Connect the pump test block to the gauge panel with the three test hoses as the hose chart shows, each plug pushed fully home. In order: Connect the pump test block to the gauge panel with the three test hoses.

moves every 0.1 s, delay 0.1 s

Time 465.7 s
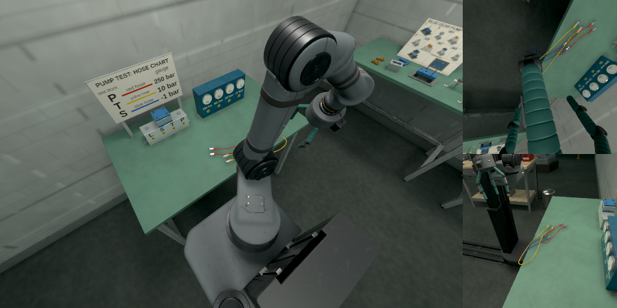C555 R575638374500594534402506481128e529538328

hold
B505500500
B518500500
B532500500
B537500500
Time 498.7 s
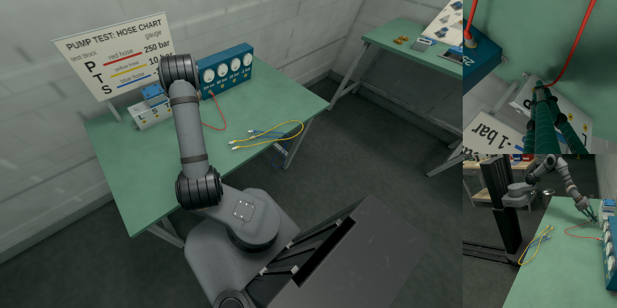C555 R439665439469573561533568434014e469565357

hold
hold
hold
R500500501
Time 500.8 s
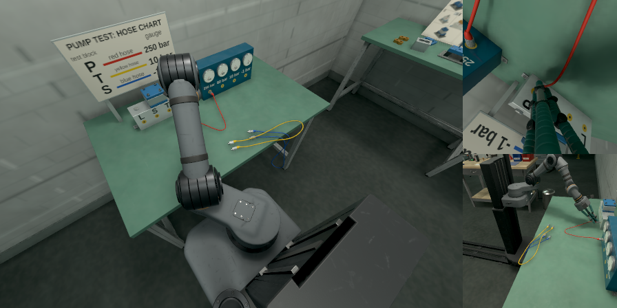C555 R440665438471575560534567433014e469565356

R492499508
R491499509501500501500
R490499510
R489499511502499502500
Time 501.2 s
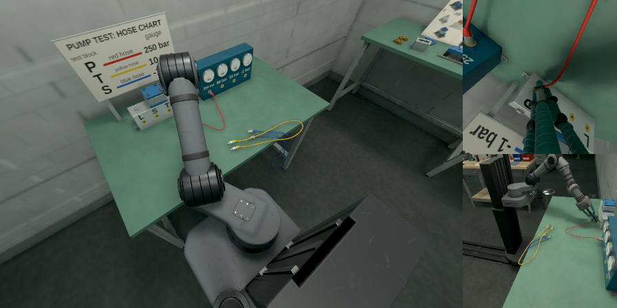C555 R438665440471575559534566433014e467565359

R489499511
hold
hold
R495500504501500501500
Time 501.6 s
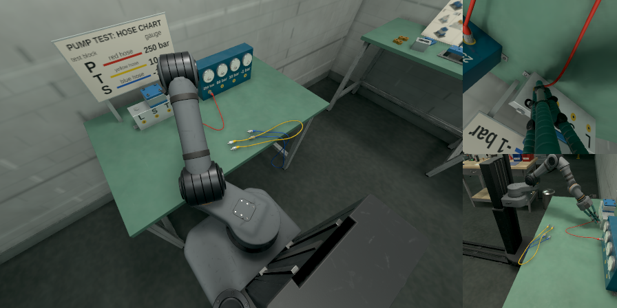C555 R437665441471575559534566433014e467565360

R499500500500500500500
R501500498
R503500497
hold
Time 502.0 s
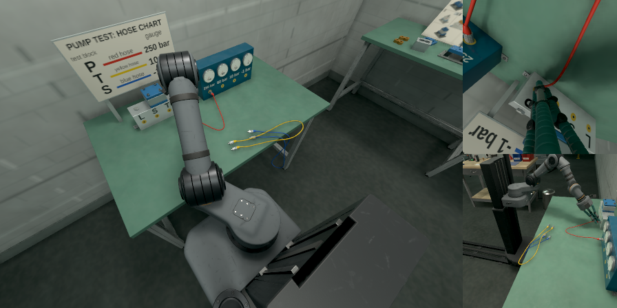C555 R438665440471575559534566433014e468565358

R503501497499500499500
hold
hold
R500499500500500500500
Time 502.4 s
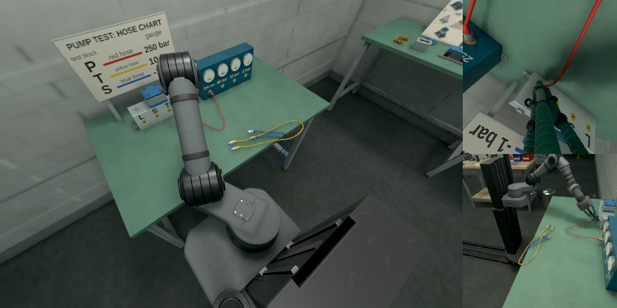C555 R438665440471575559534566433014e468565358

hold
hold
hold
R501500500500500500512
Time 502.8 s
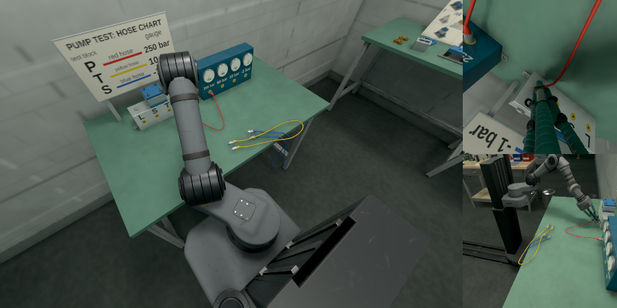C555 R438665440471575559534566433014e468565358

hold
hold
hold
hold
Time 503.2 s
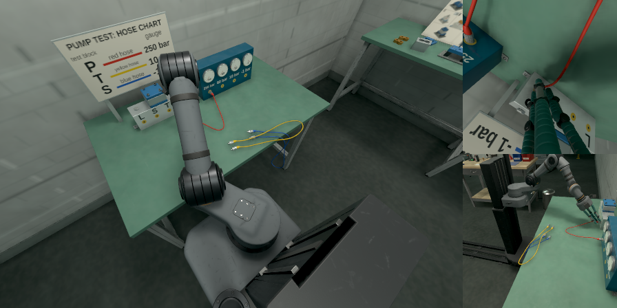C555 R438665441471575559534566433027e468565358

R502497496
R504495492
R505489489499500499500
R506484489
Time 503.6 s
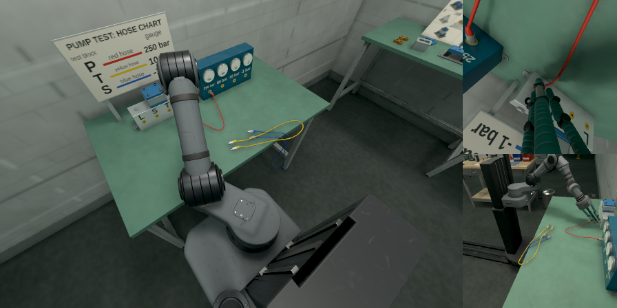C555 R439663439471575559534566433026e469563357

R505488493
Re500499493
hold
Re497506493
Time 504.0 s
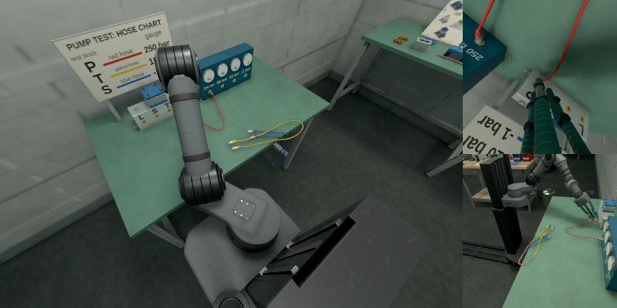C555 R441659436471576559534565432026e470559353

hold
Re498506493
R499500500
R500499499500500499505e498504493
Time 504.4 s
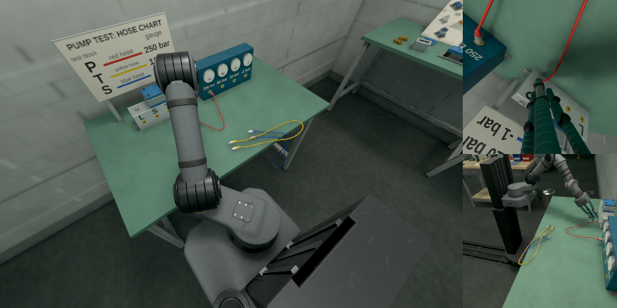C555 R441659436471576558534565432026e469561351

R505494496499496495500
R510490491499492490500
R518490488498490488500
R523492484496489488500
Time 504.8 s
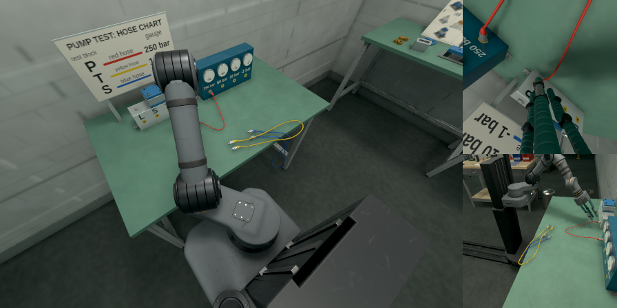C555 R443656434474578556543562434031e470558349

R530493482495487489500
R536496480495486490500
R539498477494485491500
R540499476493484492500
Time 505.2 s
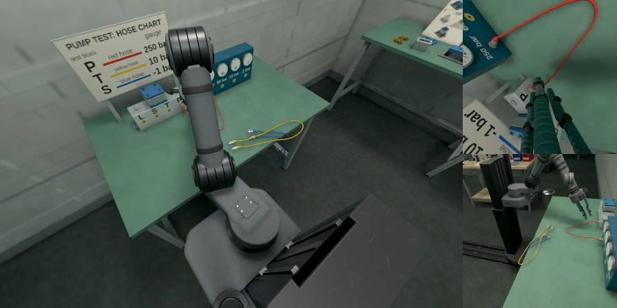C555 R454652427478585548564550442031e480548350

R543501477493483494500
R543502477493482496500
R541503477493482498500
R539504477493482500500
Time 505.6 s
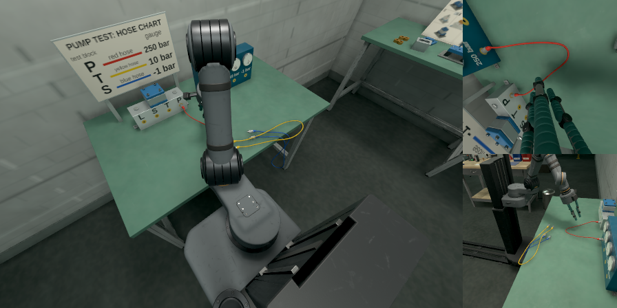C555 R473652417476591534582538456031e493544348

R539505478494482502500
R537505480494482504500
R534505480494482506500
R531506482495483507500
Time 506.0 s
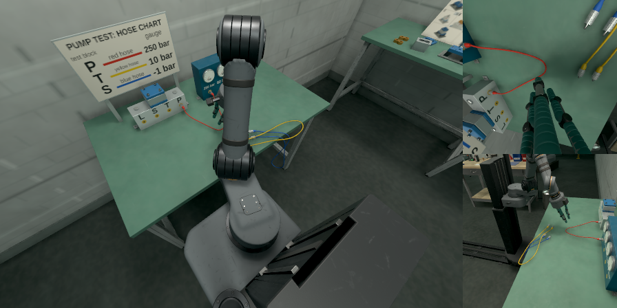C555 R490654407467593518590537476031e508544351

R529507483496483508500
R527508484496483508500
R524508486497484509500
R520509487497485510500
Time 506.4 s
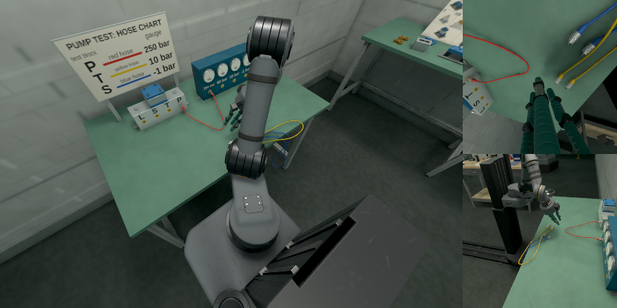C555 R503657399454589502589546497031e524548359

R516510488498485511500
R513511490498485512500
R508512493498487511500
R503511495499489510500
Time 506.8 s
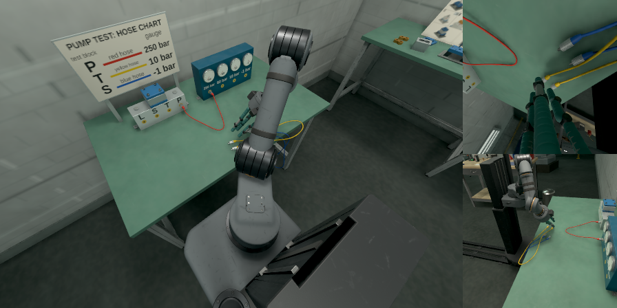C555 R509660394443581489580558513031e538556369

R500507497500493506500
R500503499500498502500
hold
hold
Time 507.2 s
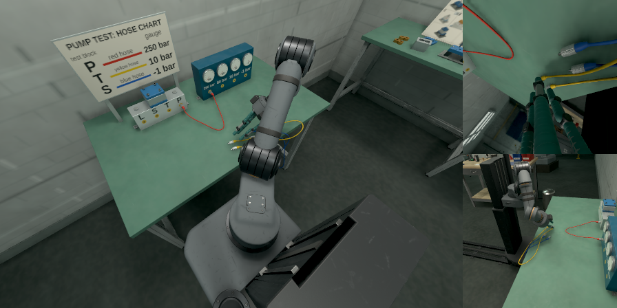C555 R511664392435573479570568523031e543563374

R496508498
R491516496
R490517496
R492514497
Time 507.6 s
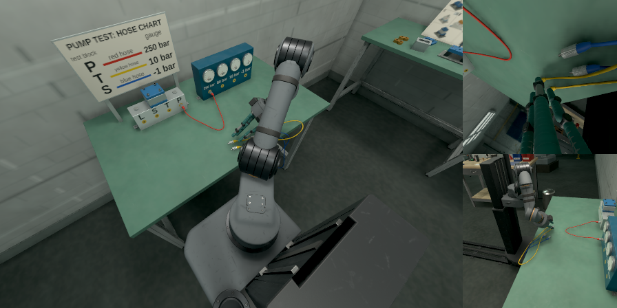C555 R509668391435573479570568522031e543565376

R495510498
R496507498500500500469
R498506499
R499505500
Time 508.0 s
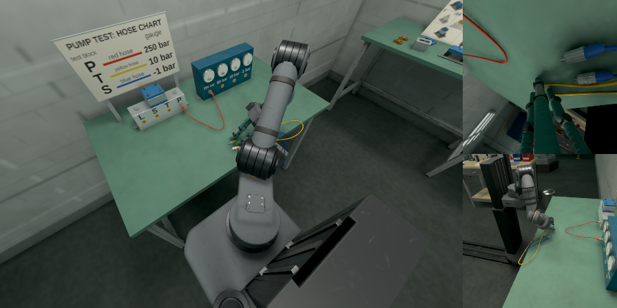C555 R506673390435573479570568522031e542568378

hold
R498502501
R499497500
R499491500
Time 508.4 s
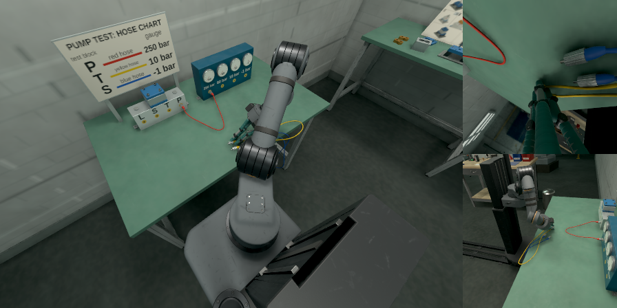C555 R506674390435573479570568522016e542568378

R500482500
R500479499
R500486499
hold
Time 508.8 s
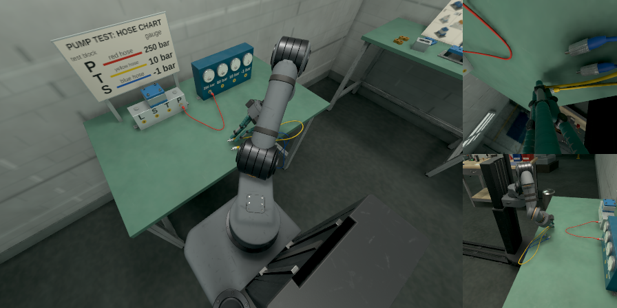C555 R506667390436574479570568522015e541563375

R500500501
hold
hold
hold
hold
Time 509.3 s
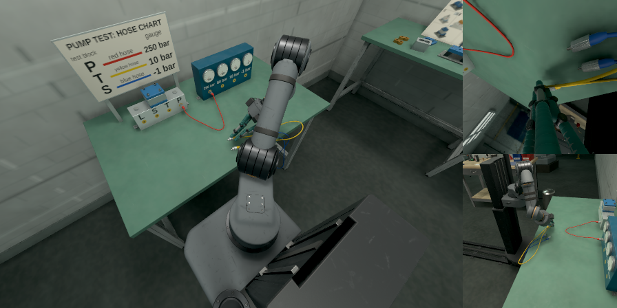C555 R506666390435573479570568522015e541563375

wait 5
R501495503501505495500
R502491507502509491500
R502489511503511489500
R503490517504513488500
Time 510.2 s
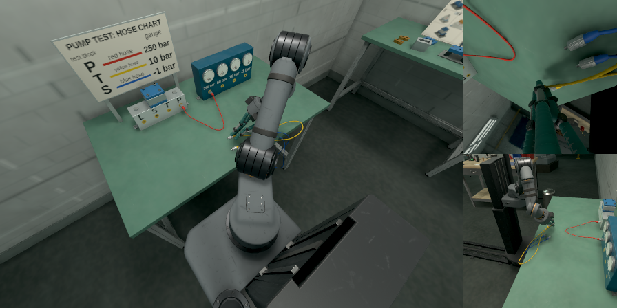C555 R506664392439578485576563518015e538558371

R505492523504513488500
R505493527504513489500
R505494532505514489500
R506495535506514489500
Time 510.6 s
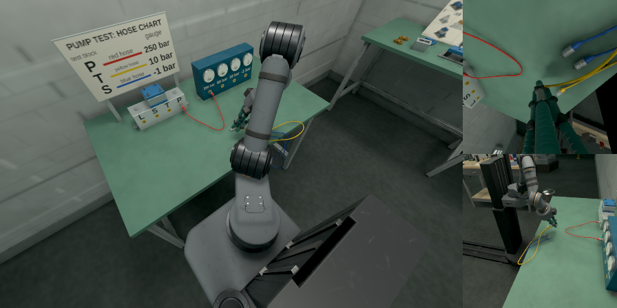C555 R508660401453588500588547505015e529551364

R506496538507514490500
R506497541508514491500
R507498544509514492500
R507499547510514493500
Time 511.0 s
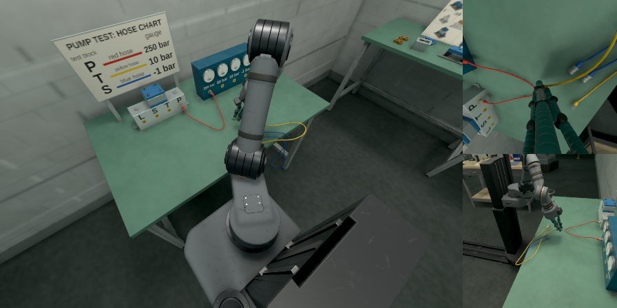C555 R511658418468593518594534489015e522550363

R507499550511515494500
R507500552511515495500
R507501554512514497500
R506502554512514500500
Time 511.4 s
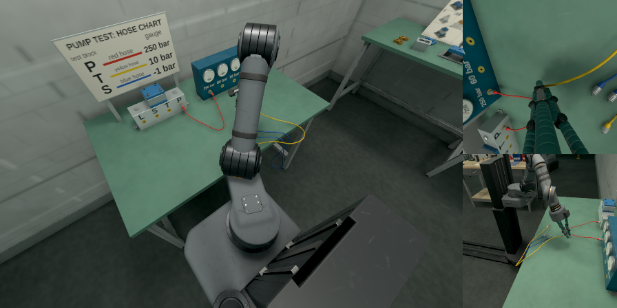C555 R514658437481592535593528475015e517554367

R505502555513513502500
R504503555514512503500
R503504553513512505500
R501505552513512508500
